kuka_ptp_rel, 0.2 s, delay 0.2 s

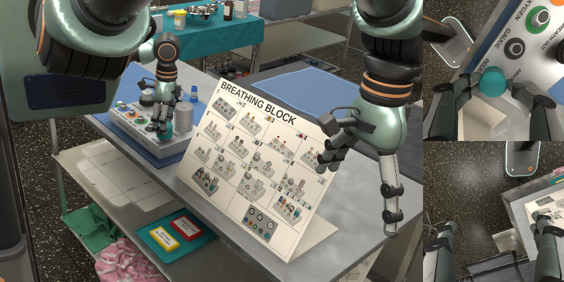R joints -14 129 120 119 -59 -63, 410 -385 363, 0 0 -100, 0 100 0, 126, tips 0 -75 146, 12 74 147, -12 74 147. L joints -15 34 121 35 -102 -109, 327 337 96, -3 -1 -100, 59 80 -3, 39, tips 0 29 145, 12 -28 147, -12 -27 147. Torso joints 861. Base. Camera 20 -787 736, 32 80 -51, 94 -35 6

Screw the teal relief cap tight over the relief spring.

R: PTP_REL {A1 -0.04, A2 0.06, A3 -0.03, A4 0.06, A5 0.04, A6 -0.04}
L: GRIP(49.8)
L: SET_thumb({thumb_x 0.0, thumb_y 4.3, thumb_z 0.2})
L: SET_index({index_x 0.0, index_y -5.1, index_z 0.2})
L: SET_middle({middle_x 0.0, middle_y -5.0, middle_z 0.1})
